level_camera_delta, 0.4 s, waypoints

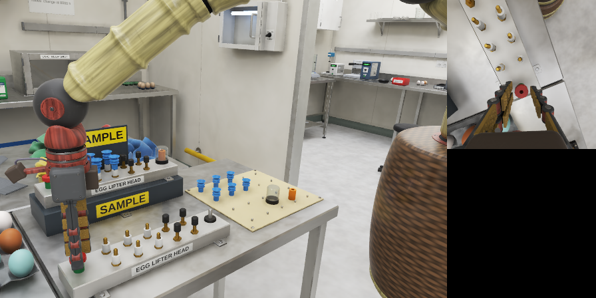R -255 393 556, 1 100 -1, 35 -1 -94, 38. Base. Camera 1319, 1 31 95, 100 -5 0

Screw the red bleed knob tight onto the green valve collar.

R499500501500414500500 B500500500
